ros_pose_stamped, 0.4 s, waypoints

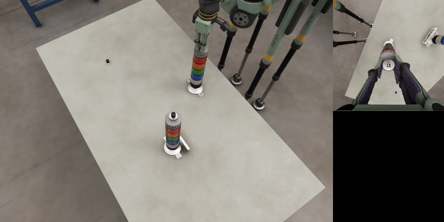R 516 65 326, 0 0 -100, 89 46 0, 27. Base. Camera 1010 578 1117, -24 -38 -89, -84 55 -1
pose: {position: {x: 0.5164, y: 0.0646, z: 0.3260}, orientation: {x: 0.519, y: 0.855, z: -0.001, w: 0.002}}
gripper: {position: 0.0273}
base: {forward: 0.0000, left: 0.0000, turn_left: 0.000}

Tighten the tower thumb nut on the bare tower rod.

pose: {position: {x: 0.5165, y: 0.0641, z: 0.3267}, orientation: {x: 0.801, y: 0.599, z: -0.001, w: 0.001}}
gripper: {position: 0.0216}
base: {forward: 0.0002, left: 0.0001, turn_left: 0.000}
